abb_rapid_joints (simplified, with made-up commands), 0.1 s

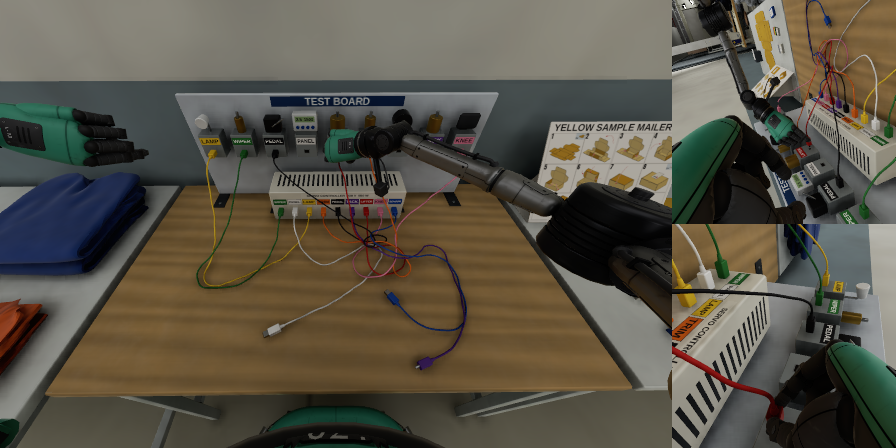R joints 76 24 -78 68 78 -28 -71, 702 -7 207, 79 1 -61, -2 100 0, 2, tips 15 35 123, 16 60 125, 6 45 63, -10 42 56, -22 41 51. L joints 42 94 -36 99 151 -58 -143, 492 358 349, 83 -27 -50, 34 94 6, 12, tips 16 -28 124, 15 -65 126, 6 -43 74, -10 -40 66, -21 -39 59. Torso joints 310. Base. Head 0 43. Camera 110 0 566, 69 0 -73, 0 -100 0
T_ROB_R: MoveAbsJ [76.2,23.9,-77.6,67.5,78.1,-27.9,-70.8], v10, fine, tool0;
T_ROB_R: g_MoveTo 2.1;
T_ROB_R: Set_thumb [15.0,35.3,123.4];
T_ROB_R: Set_index [16.5,59.5,124.8];
T_ROB_R: Set_middle [6.1,45.2,62.6];
T_ROB_R: Set_ring [-9.8,42.5,55.8];
T_ROB_R: Set_little [-21.9,41.5,51.0];
T_ROB_L: MoveAbsJ [42.2,94.4,-35.8,99.4,151.4,-58.2,-143.5], v10, fine, tool0;
T_ROB_L: g_MoveTo 11.6;
T_ROB_L: Set_thumb [15.5,-27.7,124.0];
T_ROB_L: Set_index [15.2,-65.5,125.6];
T_ROB_L: Set_middle [6.5,-43.2,74.1];
T_ROB_L: Set_ring [-9.9,-40.3,66.2];
T_ROB_L: Set_little [-21.0,-39.2,59.4];
Set_torso [309.6];
Set_base [0.0,0.0,0.0];
Set_head [0.0,43.1];

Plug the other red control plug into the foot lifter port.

T_ROB_R: MoveAbsJ [76.9,24.0,-79.1,67.3,78.9,-27.0,-70.7], v60, fine, tool0;
T_ROB_R: g_MoveTo 0.0;
T_ROB_R: Set_thumb [20.8,66.9,108.0];
T_ROB_R: Set_index [22.0,27.5,107.8];
T_ROB_R: Set_middle [6.1,44.7,63.0];
T_ROB_R: Set_ring [-9.9,42.7,55.6];
T_ROB_R: Set_little [-21.6,41.4,51.1];
T_ROB_L: MoveAbsJ [42.2,94.3,-35.8,99.3,151.4,-58.2,-143.6], v10, fine, tool0;
T_ROB_L: g_MoveTo 11.7;
T_ROB_L: Set_thumb [15.9,-27.2,124.0];
T_ROB_L: Set_index [15.9,-65.5,125.6];
T_ROB_L: Set_middle [6.5,-43.3,74.3];
T_ROB_L: Set_ring [-10.0,-40.9,65.6];
T_ROB_L: Set_little [-21.6,-38.9,59.8];
